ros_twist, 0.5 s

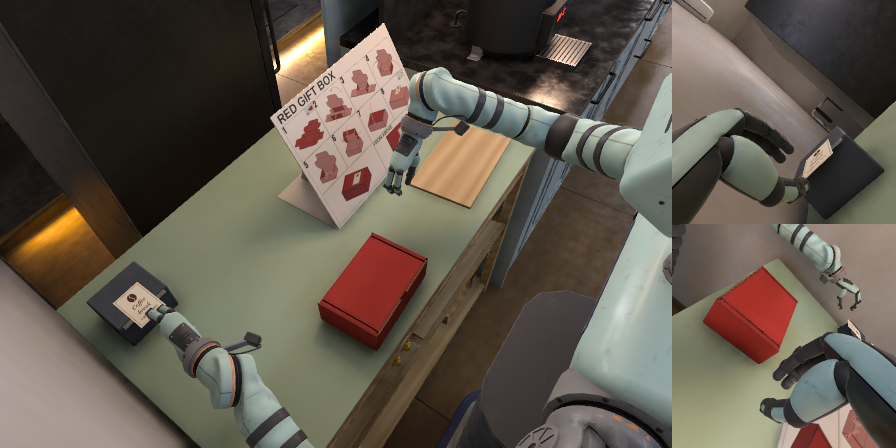R 508 -191 125, 0 0 -100, 11 99 0, 21, tips 13 23 104, 18 56 105, 3 57 105. L 688 313 109, 72 0 -69, -69 0 -72, 28, tips 13 -19 104, 17 -60 105, 3 -60 105. Base. Camera 172 406 853, 42 -47 -78, -80 -60 -7

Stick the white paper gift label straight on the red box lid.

right_twist: {linear: {x: -0.010, y: 0.000, z: 0.006}, angular: {x: 0.00, y: -0.01, z: 0.00}}
right_gripper: {position: 0.021}
right_thumb: {thumb_x: 0.000, thumb_y: 0.000, thumb_z: 0.000}
right_index: {index_x: 0.000, index_y: 0.000, index_z: 0.000}
right_middle: {middle_x: 0.000, middle_y: 0.000, middle_z: 0.000}
left_twist: {linear: {x: -0.010, y: 0.000, z: 0.008}, angular: {x: 0.00, y: 0.00, z: 0.00}}
left_gripper: {position: 0.028}
left_thumb: {thumb_x: 0.000, thumb_y: 0.000, thumb_z: 0.000}
left_index: {index_x: 0.000, index_y: 0.000, index_z: 0.000}
left_middle: {middle_x: 0.000, middle_y: 0.000, middle_z: 0.000}
cmd_vel: {linear: {x: 0.049, y: 0.000}, angular: {z: 0.000}}
